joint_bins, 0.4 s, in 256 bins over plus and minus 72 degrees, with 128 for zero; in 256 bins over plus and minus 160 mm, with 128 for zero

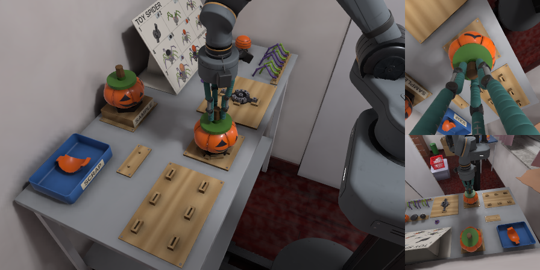R joints 55 -67 34 108 -12 45 -96, 504 -51 144, 0 0 -100, -99 -11 0, 24. Torso joints 804. Base. Camera 257 576 757, 29 -63 -72, -91 -42 0

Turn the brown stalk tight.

125 132 127 131 129 126 213 0 128 128 128 128
